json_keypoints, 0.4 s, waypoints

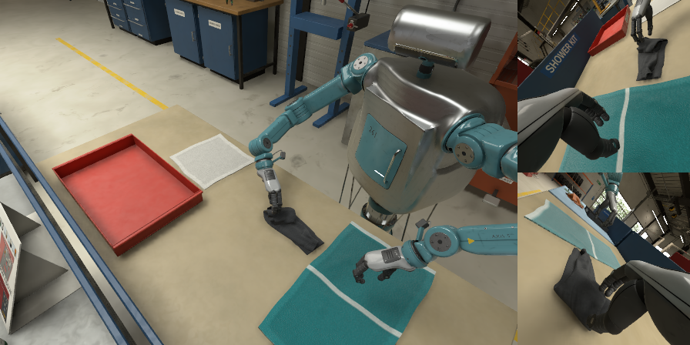R 483 -44 868, 3 26 -97, 9 96 26, 46, tips 15 17 124, 21 77 125, 4 77 125. L 354 334 936, 0 0 -100, -93 38 0, 36, tips 15 -21 124, 21 -72 125, 4 -72 125. Base. Camera 777 611 1675, -25 -70 -67, -94 33 1
{"right": {"points": [479.1, -74.8, 983.3, 480.2, -75.2, 858.9, 486.3, -12.1, 876.1], "thumb": [14.6, 16.7, 123.8], "index": [21.1, 77.4, 125.3], "middle": [4.0, 77.3, 125.1]}, "left": {"points": [353.3, 334.0, 1056.2, 327.8, 344.5, 936.1, 379.4, 323.3, 936.3], "thumb": [15.3, -21.5, 123.8], "index": [20.8, -72.1, 125.4], "middle": [4.0, -72.4, 125.1]}, "base": [0.0, 0.0, 0.000]}

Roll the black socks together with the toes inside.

{"right": {"points": [474.0, -78.5, 951.6, 477.3, -65.4, 828.8, 487.9, -11.1, 849.0], "thumb": [15.6, 23.6, 123.4], "index": [21.1, 73.0, 124.8], "middle": [4.1, 76.3, 125.1]}, "left": {"points": [353.4, 334.1, 1056.1, 328.0, 344.6, 936.0, 379.4, 323.5, 936.2], "thumb": [15.5, -21.3, 123.8], "index": [20.8, -71.7, 125.3], "middle": [3.9, -72.7, 125.2]}, "base": [0.0, -0.1, 0.000]}
